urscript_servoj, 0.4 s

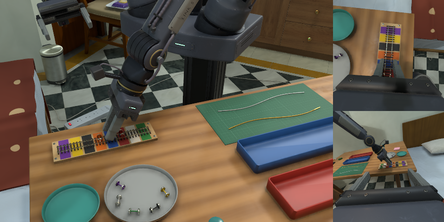R joints 22 32 -6 123 83 60 25, 447 -149 190, 47 83 -28, 84 -52 -13, 110. L joints -1 56 1 92 -18 11 -23, 591 104 33, 37 -28 -89, -61 -79 -1, 24. Torso joints 509. Camera 1018 539 523, -68 -43 -59, -54 84 0
servoj([0.3771, 0.5667, -0.1090, 2.1415, 1.4427, 1.0428, 0.4416]) # right
rq_move(0) # right
servoj([-0.0106, 0.9815, 0.0139, 1.5994, -0.3198, 0.1920, -0.4083]) # left
rq_move(198) # left
set_torso([0.509])

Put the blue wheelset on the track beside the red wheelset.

servoj([-0.0057, 0.9941, 0.0134, 1.5944, -0.3216, 0.1839, -0.4111]) # left
rq_move(203) # left
